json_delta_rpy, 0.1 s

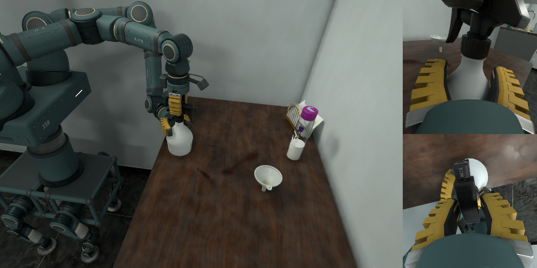R 621 -34 188, 0 0 -100, -11 -99 0, 32. L 622 -35 101, 66 -75 5, -75 -67 0, 58. Camera 774 -708 642, -8 77 -64, 99 14 4

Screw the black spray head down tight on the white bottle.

{"right": {"grip": 0.44}, "left": {"grip": 0.55}}
